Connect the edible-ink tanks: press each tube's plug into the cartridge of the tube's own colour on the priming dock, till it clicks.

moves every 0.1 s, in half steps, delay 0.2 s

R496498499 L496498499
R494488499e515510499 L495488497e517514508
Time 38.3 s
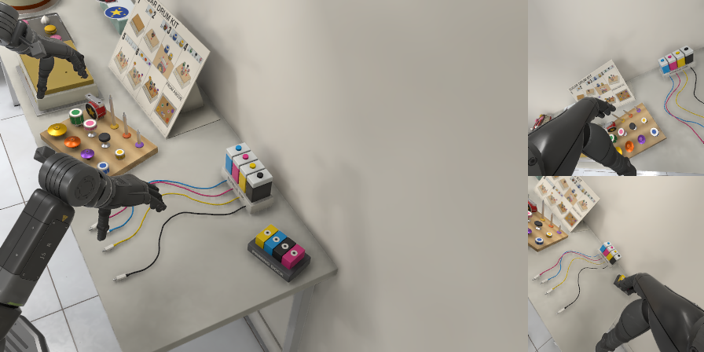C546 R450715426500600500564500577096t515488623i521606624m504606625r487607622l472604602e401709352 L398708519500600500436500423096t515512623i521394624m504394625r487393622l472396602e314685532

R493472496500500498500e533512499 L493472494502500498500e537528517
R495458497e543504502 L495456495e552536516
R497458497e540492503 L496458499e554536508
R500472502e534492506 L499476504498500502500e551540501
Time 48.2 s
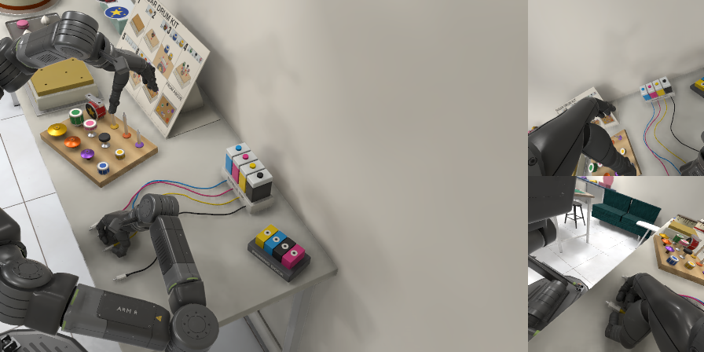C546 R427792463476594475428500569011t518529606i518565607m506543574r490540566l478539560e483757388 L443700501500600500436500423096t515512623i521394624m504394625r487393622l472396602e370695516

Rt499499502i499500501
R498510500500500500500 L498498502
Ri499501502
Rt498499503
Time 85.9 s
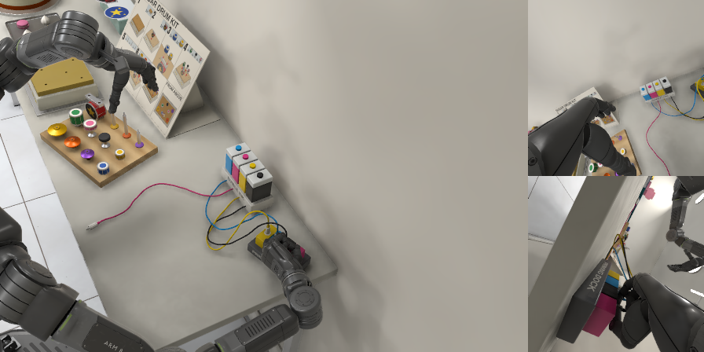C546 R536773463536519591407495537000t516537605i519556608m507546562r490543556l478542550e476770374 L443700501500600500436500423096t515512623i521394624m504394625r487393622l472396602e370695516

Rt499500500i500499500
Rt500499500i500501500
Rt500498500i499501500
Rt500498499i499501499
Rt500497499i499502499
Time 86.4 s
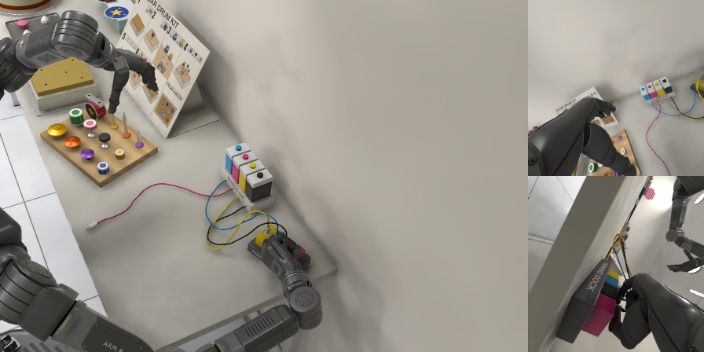C546 R535773462536519592407495537001t516536605i519558609m507546562r490543556l478542550e476770373 L443700501500600500436500423096t515512623i521394624m504394625r487393622l472396602e370695516

Rt500491501i498508499m500499504r500498503l500498503
Rt501494501i499509499m500499506r500497504
Ri499505500r500498507l501498506
Rt501500501m499500506l501499503
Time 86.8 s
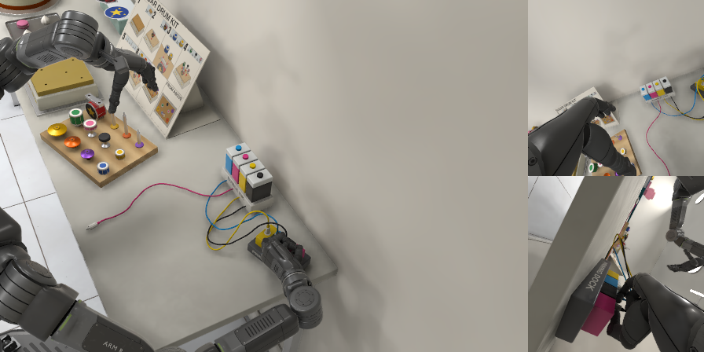C546 R535773463536519591407495537009t516530605i518563608m507545564r490542557l478541552e476770373 L443700501500600500436500423096t515512623i521394624m504394625r487393622l472396602e370695516

Rm499500506r500499503
Rm500499505r500500502l500500502
R494492492m500499503r500500502
R488486479498500502500r500500502e493500484
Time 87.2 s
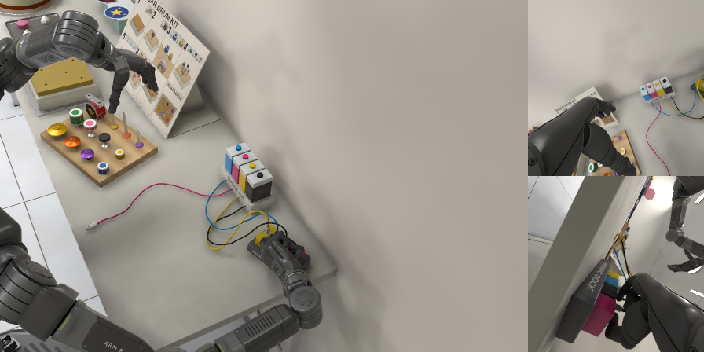C546 R535773463536519592407495537012t517528606i517566608m506544572r490540563l479539556e476770374 L443700501500600500436500423096t515512623i521394624m504394625r487393622l472396602e370695516

R478478460493502505500m500500501r500500502l500500502e488496462
R467470446488502508500
R447464451481502510500
R425464477474504515500l501500501
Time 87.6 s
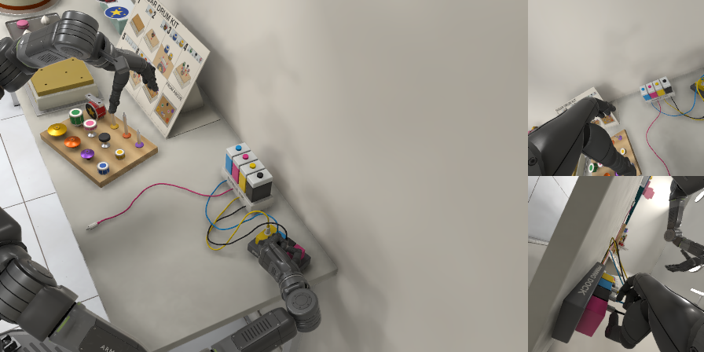C546 R533770458536523591408494538012t517528607i517566608m506543574r490540566l478539558e474769370 L443700501500600500436500423096t515512623i521394624m504394625r487393622l472396602e370695516

R406468506467504519500e489440432
R401472523464504523500e499428451
R401476531464504523500e507426471
R402476534464504523500
